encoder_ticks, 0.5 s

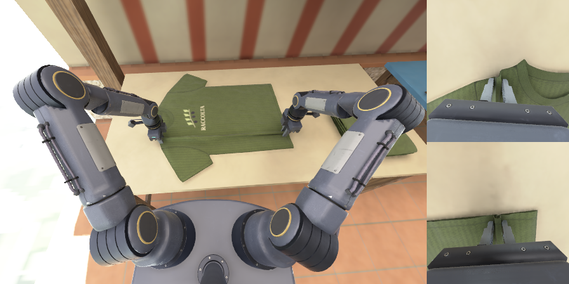R joints 26 52 12 79 -38 50 -88, 535 -358 14, 0 0 -100, -100 -7 0, 19. L joints 13 47 4 97 -38 38 -65, 490 263 14, 1 0 -100, 100 7 1, 19. Torso joints 533. Base. Camera 41 0 731, 52 0 -86, 1 -100 0
2345,2635,2183,2949,1612,2614,1051,19,2190,2586,2093,3147,1611,2485,1306,19,533,0,0,2048

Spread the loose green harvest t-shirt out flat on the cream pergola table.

2347,2638,2182,2952,1610,2608,1051,9,2192,2591,2093,3144,1612,2486,1304,9,532,0,0,2048
